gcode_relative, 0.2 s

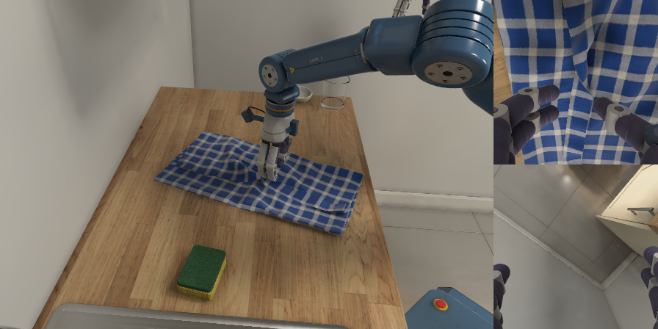R 690 -255 226, -4 7 -100, 5 100 7, 126, tips 0 -75 146, 12 74 147, -12 74 147. L 520 492 65, 0 0 -100, 36 -93 -1, 33, tips 0 26 145, 12 -24 147, -12 -24 147. Camera -14 1048 646, 60 -53 -60, -65 -76 2

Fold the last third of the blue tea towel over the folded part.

T2 G91 G1 X5.6 Y1.1 Z-0.4 A0.0 B0.0 C-0.6 S34.3
